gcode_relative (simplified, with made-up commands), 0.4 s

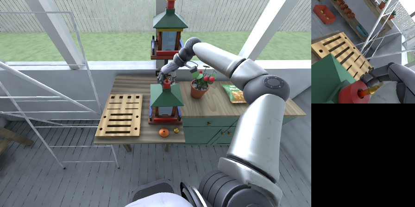R 549 -198 1047, -3 0 -100, 26 97 0, 32, tips 12 15 104, 20 60 105, 6 58 105, -8 36 47. Base. Head -15 51. Camera 124 -22 1439, 61 -17 -78, -27 -96 0

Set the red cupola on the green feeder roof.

G91 G1 X0.0 Y0.0 Z0.0 A0.0 B0.0 C0.0 S51.3
M100 (thumb) -0.2 -8.1 0.1
M100 (index) -0.1 10.6 0.1
M100 (middle) 0.0 11.9 0.1
M100 (ring) 0.0 -0.3 3.4
